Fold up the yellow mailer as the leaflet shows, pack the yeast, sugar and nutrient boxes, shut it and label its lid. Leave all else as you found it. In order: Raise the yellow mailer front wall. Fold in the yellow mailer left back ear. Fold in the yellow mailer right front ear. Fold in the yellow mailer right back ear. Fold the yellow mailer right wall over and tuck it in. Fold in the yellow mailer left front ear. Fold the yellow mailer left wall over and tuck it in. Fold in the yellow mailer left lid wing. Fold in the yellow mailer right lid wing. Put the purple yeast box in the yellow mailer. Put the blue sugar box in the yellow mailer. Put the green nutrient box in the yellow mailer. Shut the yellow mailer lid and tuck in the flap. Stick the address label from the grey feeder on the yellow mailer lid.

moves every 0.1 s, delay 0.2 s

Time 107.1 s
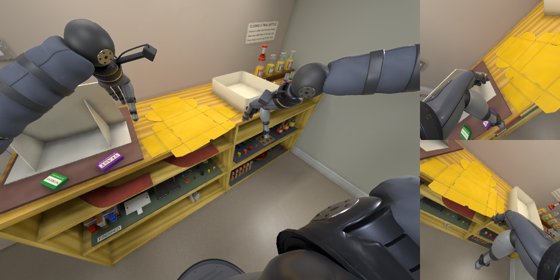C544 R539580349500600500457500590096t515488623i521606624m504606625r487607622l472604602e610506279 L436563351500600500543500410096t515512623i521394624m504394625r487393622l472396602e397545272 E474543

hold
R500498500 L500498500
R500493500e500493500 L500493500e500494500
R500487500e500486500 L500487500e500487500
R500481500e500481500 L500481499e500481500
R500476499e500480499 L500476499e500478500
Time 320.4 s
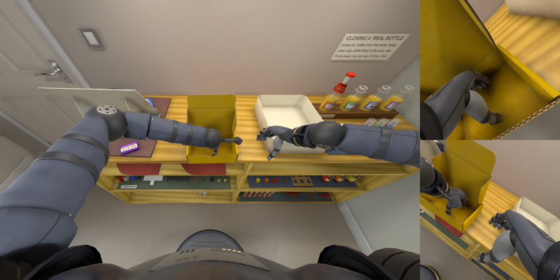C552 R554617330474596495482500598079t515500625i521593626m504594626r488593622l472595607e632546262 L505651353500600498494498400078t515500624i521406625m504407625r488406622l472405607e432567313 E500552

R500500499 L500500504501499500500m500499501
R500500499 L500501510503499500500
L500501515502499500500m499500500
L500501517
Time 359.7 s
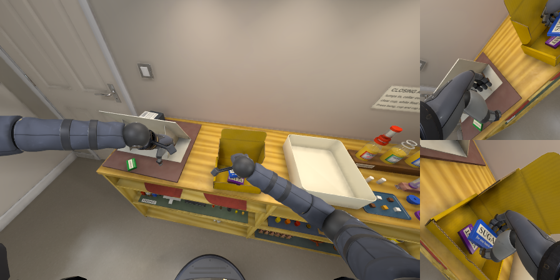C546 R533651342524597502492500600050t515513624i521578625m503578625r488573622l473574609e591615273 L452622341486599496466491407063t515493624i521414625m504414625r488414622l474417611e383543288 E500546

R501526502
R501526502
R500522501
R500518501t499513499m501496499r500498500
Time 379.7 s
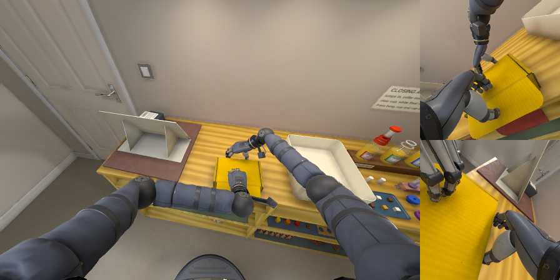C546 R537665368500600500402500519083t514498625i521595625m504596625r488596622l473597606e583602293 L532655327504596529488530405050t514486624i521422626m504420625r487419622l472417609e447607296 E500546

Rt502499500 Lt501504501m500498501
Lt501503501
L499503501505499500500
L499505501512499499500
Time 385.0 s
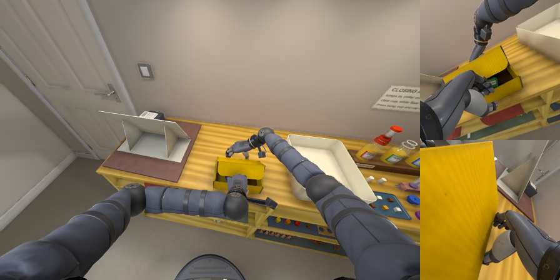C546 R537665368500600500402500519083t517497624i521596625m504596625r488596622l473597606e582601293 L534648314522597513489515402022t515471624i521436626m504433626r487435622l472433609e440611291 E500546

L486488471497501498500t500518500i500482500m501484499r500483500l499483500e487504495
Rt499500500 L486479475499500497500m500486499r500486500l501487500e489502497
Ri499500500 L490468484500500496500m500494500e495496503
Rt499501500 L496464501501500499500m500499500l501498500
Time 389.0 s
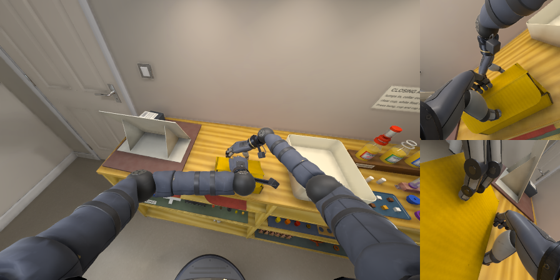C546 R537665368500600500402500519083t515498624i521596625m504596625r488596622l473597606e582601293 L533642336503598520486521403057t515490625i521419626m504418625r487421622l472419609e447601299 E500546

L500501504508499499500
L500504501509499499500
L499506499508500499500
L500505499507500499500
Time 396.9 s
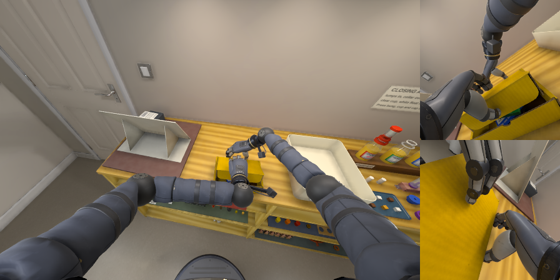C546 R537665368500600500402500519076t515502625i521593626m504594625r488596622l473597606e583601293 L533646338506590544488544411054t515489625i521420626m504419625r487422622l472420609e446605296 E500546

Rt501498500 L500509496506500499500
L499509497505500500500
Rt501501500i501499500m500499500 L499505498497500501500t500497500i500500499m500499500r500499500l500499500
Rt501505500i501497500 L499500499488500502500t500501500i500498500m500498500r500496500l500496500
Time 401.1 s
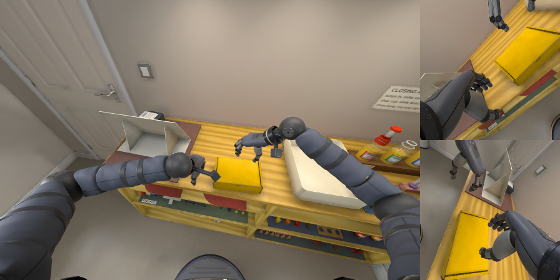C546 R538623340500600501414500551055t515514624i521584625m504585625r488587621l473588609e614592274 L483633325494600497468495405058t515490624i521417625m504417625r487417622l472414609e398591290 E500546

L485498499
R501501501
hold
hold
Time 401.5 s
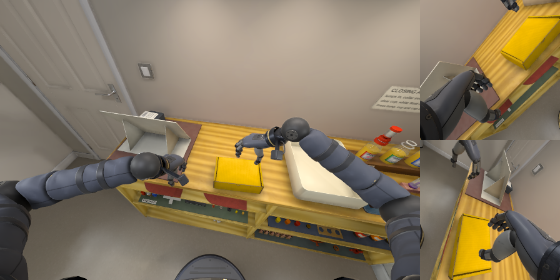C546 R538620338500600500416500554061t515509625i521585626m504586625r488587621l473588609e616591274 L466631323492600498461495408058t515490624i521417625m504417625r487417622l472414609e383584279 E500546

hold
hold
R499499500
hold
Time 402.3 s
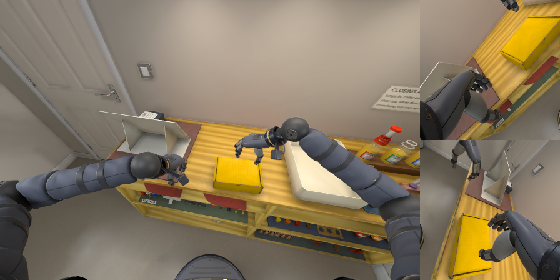C546 R538620337500600500415500553061t515509625i521585626m504586625r488587621l473588609e615591274 L466631323492600498462495408058t515490624i521417625m504417625r487417622l472414609e382584280 E500546

B500500507
B500500515
B500500524
L498500499 B500500532
R498500500 B500500540
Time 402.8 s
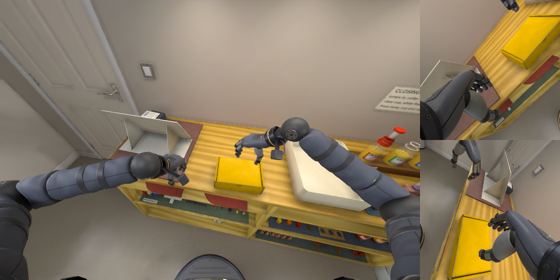C546 R537620337500600500415500553061t515509625i521585626m504586625r488587621l473588609e615591274 L466630323492600498462495408058t515490624i521417625m504417625r487417622l472414609e382584280 E500546

B500500547
B500500553
B500500559
L499500500 B500500565
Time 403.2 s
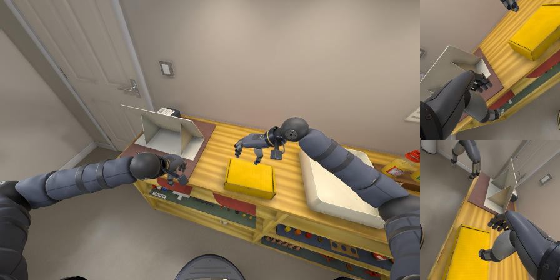C546 R537620337500600500415500553061t515509625i521585626m504586625r488587621l473588609e614591276 L466631323492600498462495408058t515490624i521417625m504417625r487417622l472414609e381584277 E500546

B500500570
R498499500 L499500499500499500500 B500500575
B500500579
B500500582
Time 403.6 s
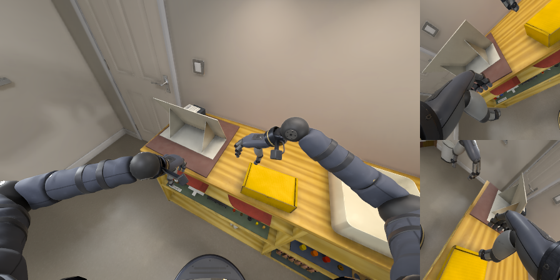C546 R537620337500600500415500553061t515509625i521585626m504586625r488587621l473588609e613591277 L466631323492600498462495408058t515490624i521417625m504417625r487417622l472414609e380584276 E500546

R500500499 L499499500 B500500583
B500500584
B500500585
B500500585
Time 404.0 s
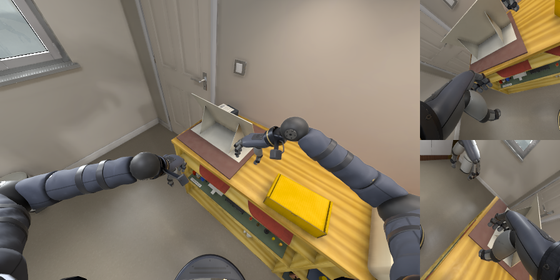C546 R537620337500600500415500553061t515509625i521585626m504586625r488587621l473588609e613591278 L466630323492600498462495407058t515490624i521417625m504417625r487417622l472414609e380584275 E500546

B500500584
B500500581
B500500578
B500500575
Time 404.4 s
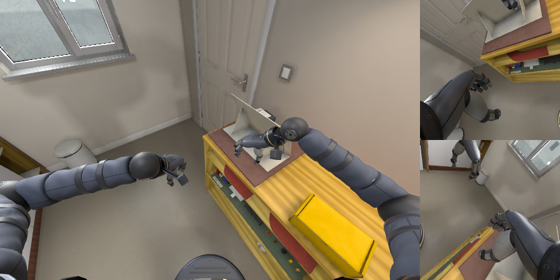C546 R537620337500600500415500553061t515509625i521585626m504586625r488587621l473588609e613591278 L466630323492600498462495407058t515490624i521417625m504417625r487417622l472414609e380584275 E500546

B500500571
L501500500 B500500565
B500500559
R501500500 B500500553
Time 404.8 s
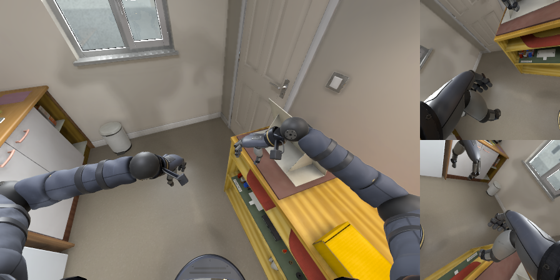C546 R537620337500600500415500553061t515509625i521585626m504586625r488587621l473588609e613591277 L466630323492600498462495407058t515490624i521417625m504417625r487417622l472414609e381584276 E500546

B500500546
B500500538
R501500499 L501500500 B500500530
B500500523
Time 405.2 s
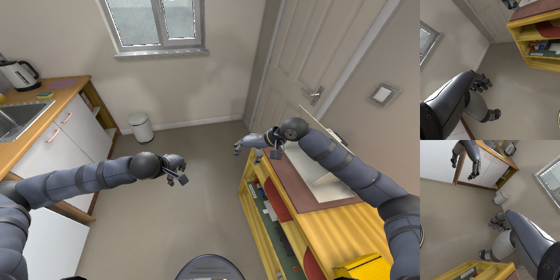C546 R537620337500600500415500553061t515509625i521585626m504586625r488587621l473588609e614591276 L466630323492600498462495407058t515490624i521417625m504417625r487417622l472414609e381584278 E500546

B500500515
R502500500 L501500500500501500500
hold
hold
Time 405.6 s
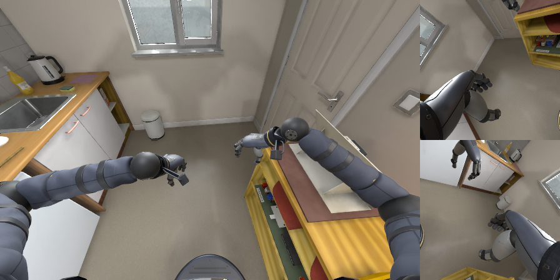C546 R537620337500600500415500553061t515509625i521585626m504586625r488587621l473588609e615591274 L466631323492600498462495408058t515490624i521417625m504417625r487417622l472414609e382584279 E500546

hold
hold
hold
B501500500
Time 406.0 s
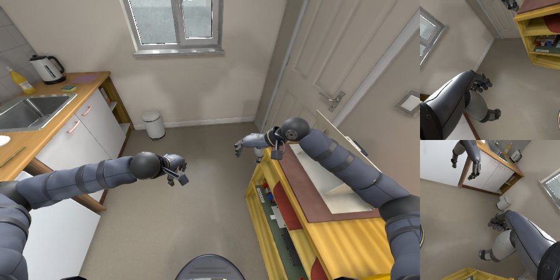C546 R538620337500600500415500553061t515509625i521585626m504586625r488587621l473588609e615591274 L466631323492600498462495408058t515490624i521417625m504417625r487417622l472414609e382584279 E500546

B505500500
B510500500
B517500500
B523500500
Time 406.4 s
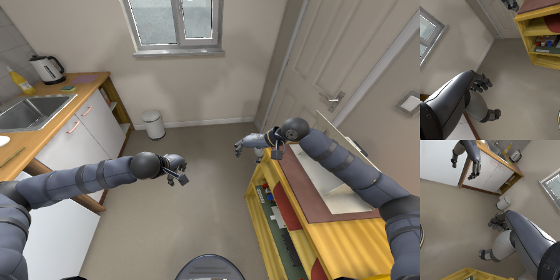C546 R538620338500600500415500553061t515509625i521585626m504586625r488587621l473588609e615591275 L466630323492600498462495408058t515490624i521417625m504417625r487417622l472414609e382584280 E500546

B529500500
B534500501
B539500501
B544500500
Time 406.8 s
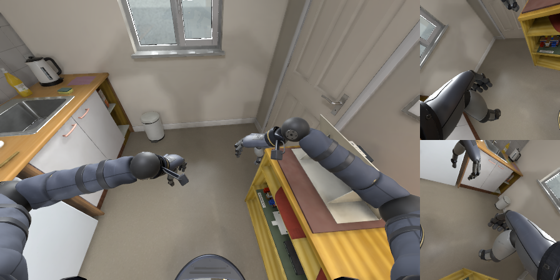C546 R538620337500600500415500553061t515509625i521585626m504586625r488587621l473588609e615591274 L466630323492600498462495408058t515490624i521417625m504417625r487417622l472414609e382584280 E500546

B549500500
B553500500
B557500500
B562500500
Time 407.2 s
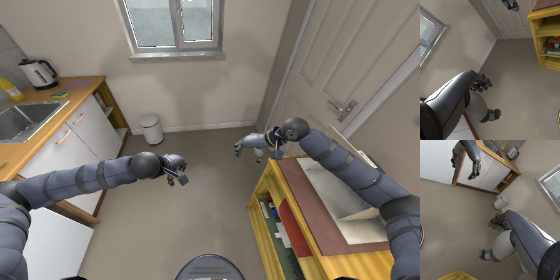C546 R538620337500600500415500553061t515509625i521585626m504586625r488587621l473588609e615591274 L466630323492600498462495408058t515490624i521417625m504417625r487417622l472414609e382584280 E500546

B565500500
B568500500
B570500500
B572500501
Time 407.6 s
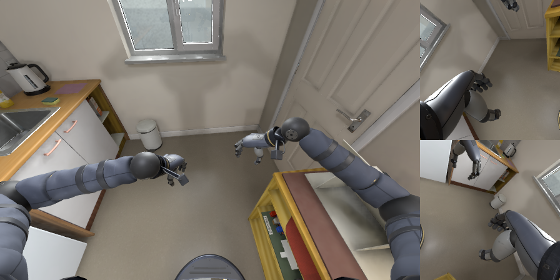C546 R538620337500600500415500553061t515509625i521585626m504586625r488587621l473588609e615591274 L466631323492600498462495408058t515490624i521417625m504417625r487417622l472414609e382584279 E500546

B573500501
B575500500
B576500500
B576500500
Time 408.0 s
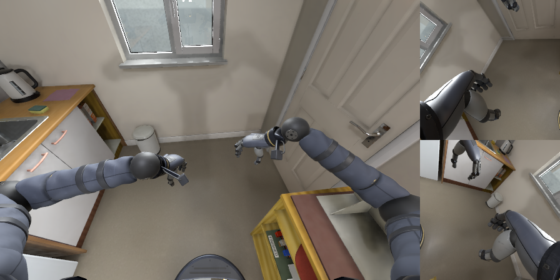C546 R538620337500600500415500553061t515509625i521585626m504586625r488587621l473588609e615591274 L466631323492600498462495408058t515490624i521417625m504417625r487417622l472414609e382584280 E500546

B575500500
B574500500
B573500501
B571500501
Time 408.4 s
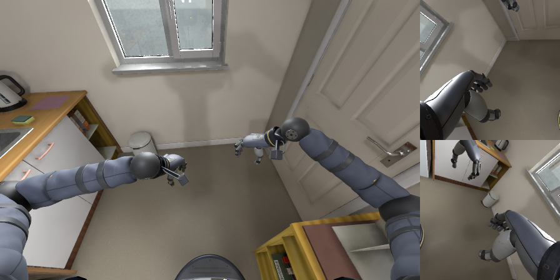C546 R538620337500600500415500553061t515509625i521585626m504586625r488587621l473588609e615591274 L466631323492600498462495408058t515490624i521417625m504417625r487417622l472414609e382584279 E500546

B569500500
B566500500
B563500500
B560500500
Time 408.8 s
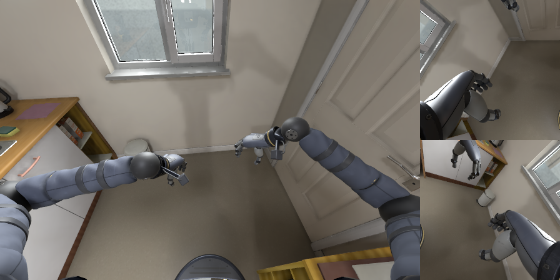C546 R538620337500600500415500553061t515509625i521585626m504586625r488587621l473588609e615591273 L466631323492600498462495408058t515490624i521417625m504417625r487417622l472414609e382584279 E500546

B556500500
B552500500
B547500500
B542500500
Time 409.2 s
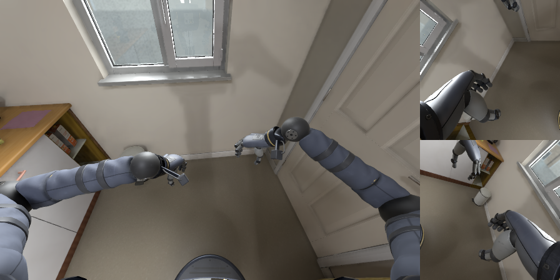C546 R538621337500600500415500553061t515509625i521585626m504586625r488587621l473588609e615591273 L466631323492600498462495408058t515490624i521417625m504417625r487417622l472414609e382584279 E500546

B536500500
B531500500
B526500500
B520500501
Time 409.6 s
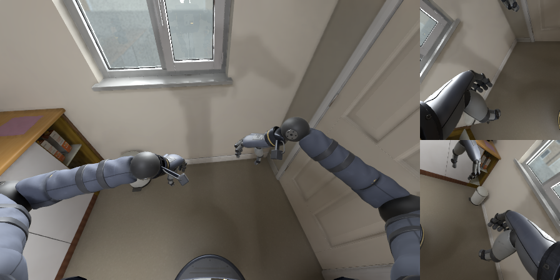C546 R538621337500600499415500553061t515509625i521585626m504586625r488587621l473588609e615591272 L466631323492600498462495408058t515490624i521417625m504417625r487417622l472414609e382584277 E500546

B514500500
B508500500
hold
hold
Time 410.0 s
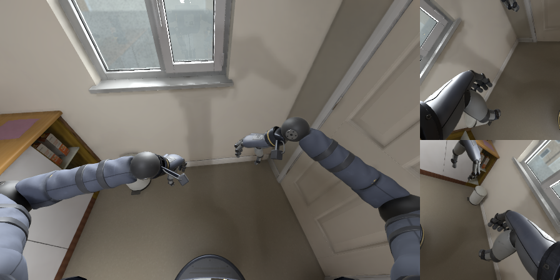C546 R538621337500600499415500553061t515509625i521585626m504586625r488587621l473588609e615591273 L466631323492600498462495408058t515490624i521417625m504417625r487417622l472414609e382584279 E500546

hold
hold
hold
E499500
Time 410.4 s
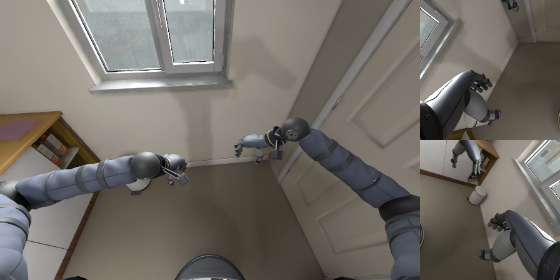C546 R538620337500600500415500553061t515509625i521585626m504586625r488587621l473588609e615591274 L466630323492600498462495408058t515490624i521417625m504417625r487417622l472414609e382584280 E500546

E488499
E464497
E432495
E400492
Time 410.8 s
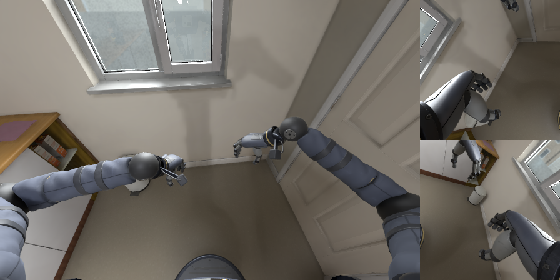C546 R532620339500600500413500549061t515509625i521585626m504586625r488587621l473588609e613591279 L462631321492600498466495406058t515490624i521417625m504417625r487417622l472414609e380584274 E497546

E373490
E354488
E347488
E352488
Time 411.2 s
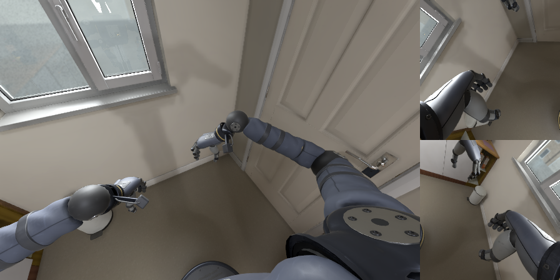C544 R477621341500600500400500504061t515509625i521585626m504586625r488587621l473588609e575592326 L422632293494600494513495401058t515490624i521417625m504417625r487417622l472414609e372585213 E470543

E368490
E394492
E428494
hold
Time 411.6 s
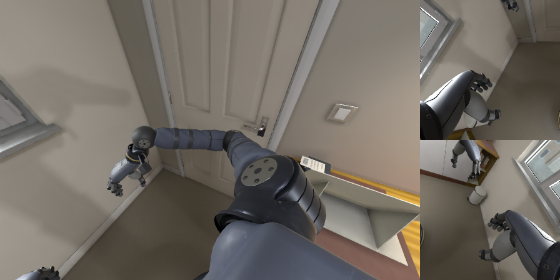C541 R416622309500600500415500447061t515509625i521585626m504586625r488587621l473588609e507593351 L398633239498600492566495425058t515490624i521417625m504417625r487417622l472414609e400586144 E436541

hold
hold
hold
hold
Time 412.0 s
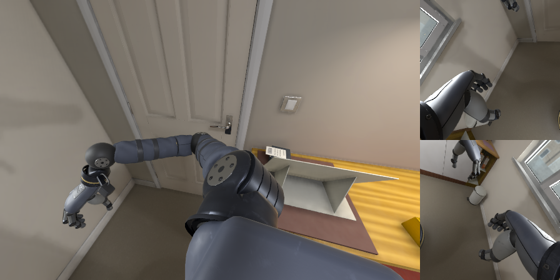C540 R406623297500600500423500436061t515509625i521585626m504586625r488587621l473588609e490594351 L397633225499600492576495435058t515490624i521417625m504417625r487417622l472414609e412587131 E428540

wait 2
Rt500499500i500502500m500499500
Rt500494500i499507500m500489498r500493499l500499500
Rt500487500i497513500m501467479r500476491l502482500
Rt500483499i495515499m502461461r501458469l506457486
Rt500485498i495513498m502473456r502462455l506454463
Rm501490471r502480457l503473454
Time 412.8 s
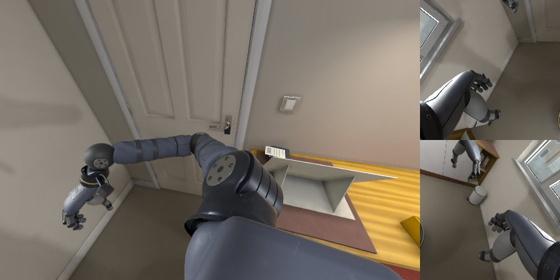C540 R406623297500600500423500436064t515500625i519595626m505562614r488570616l474576610e490594351 L397633225499600492576495435058t515490624i521417625m504417625r487417622l472414609e412587131 E428540

Rt500496499i499503499r501495475l501493467
Rm500499495l500501485
Rr500500497
R504505513502502498500t500513502i500492502l500500497
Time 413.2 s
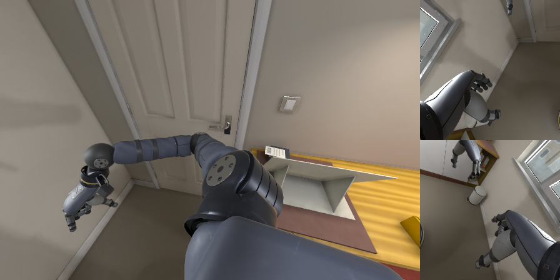C540 R406623297500600500423500436071t515488623i515605624m506544577r490540569l478539565e490594351 L397633225499600492576495435058t515490624i521417625m504417625r487417622l472414609e412587131 E428540

R512515538506506496500t500516502i500489502
R519522556508508493500t500514501i500488501
R524523561509508492500t500509500i500489500
R528522559509508491500t500509499i500490499
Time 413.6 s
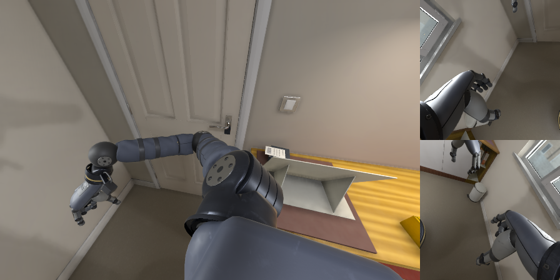C540 R409627308505600505420507441054t515501625i515596626m506543574r490540567l478539560e498591355 L397633225499600492576495435058t515490624i521417625m504417625r487417622l472414609e413587132 E428540

R531521556509508491500t500510500i500489500
R535519553509508490500t500511500i500488500
R539518551508507489500t500511500i500488500
R543516549507507488500t500509500i500488500
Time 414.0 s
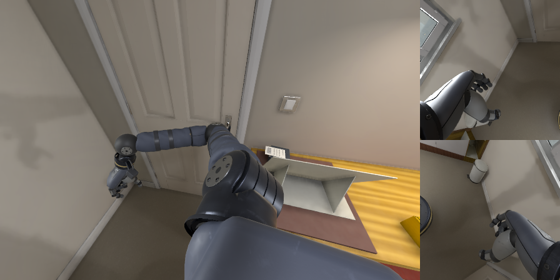C540 R422636333519597516415525453036t515512625i515583625m506543574r490540567l478539560e510584358 L397633225499600492576495435058t515490624i521417625m504417625r487417622l472414609e412587131 E428540

R547514547507506487500t500509500i500495500
R551513544506506486500t500502500i500495500
R553512540506506485500t500504500i500496500
R555511536505506485500t500504499i500495499r500500499
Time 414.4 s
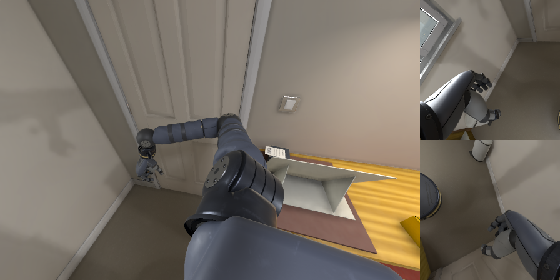C540 R442643354538590523417544465019t515523625i516571626m506543574r490540567l478539560e521575360 L397633225499600492576495435058t515490624i521417625m504417625r487417622l472414609e412587131 E428540

R557510533505505485500t501516496i501484496m500500498r500500497l501501498
R559510531505505485500t500505499i500495499m500501500r500500499l501500500
R561509529504505485500t501511497i501490497m500500498r500500498l501500498
R562508527504504485500t499492502i499508502m500500502r500500501l500500501
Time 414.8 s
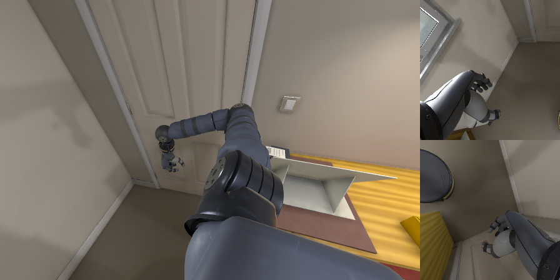C540 R467647369558577526427563475004t516532623i516560624m506543573r490540565l479539559e530565361 L397633225499600492576495435058t515490624i521417625m504417625r487417622l472414609e412587131 E428540

R562507525504504485500i499508502r500500501
R563507523504504485500
R564508522503503485500
R565508521503503485500t500499500
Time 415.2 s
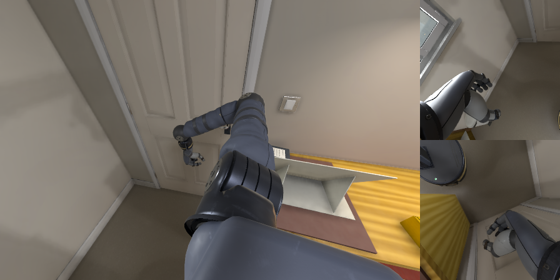C540 R490649379573563525439577483009t515530624i516564625m506543574r490540565l479539559e534558360 L397633225499600492576495435058t515490624i521417625m504417625r487417622l472414609e412587131 E428540

R565507520504503484500
R563506519504503484500
R561507517503502485500
R558507516503502486500
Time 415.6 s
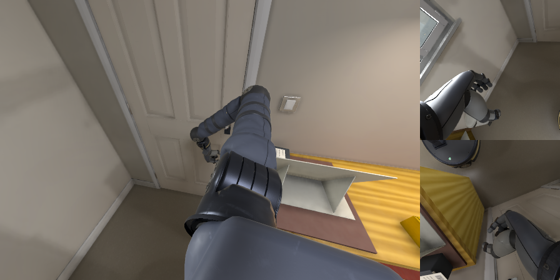C540 R522652389588541524460591490014t515526624i515567625m506543575r490540566l479539560e536552359 L397633225499600492576495435058t515490624i521417625m504417625r487417622l472414609e412587131 E428540

R555507515503501487500
R552506514503501487500
R550506513503501487500
R549506512503501488500
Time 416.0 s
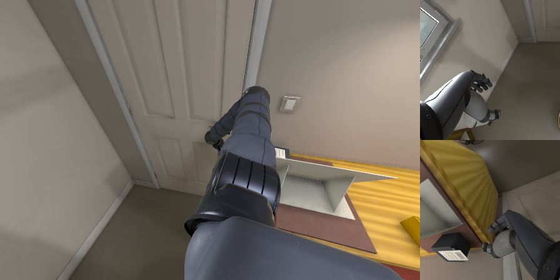C540 R547654396595521523480598495014t515526624i515567625m506543575r490540566l479539560e536555359 L397633225499600492576495435058t515490624i521417625m504417625r487417622l472414609e412587131 E428540

R549506512503501488500
R538504510503500490500
R518502505
hold
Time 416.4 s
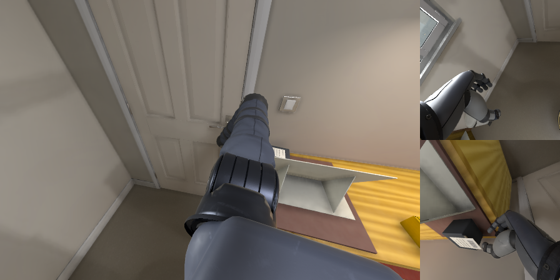C540 R568656401598502521498600499014t515526624i515567625m506543575r490540566l479539560e536562359 L397633225499600492576495435058t515490624i521417625m504417625r487417622l472414609e412587131 E428540

hold
hold
hold
hold
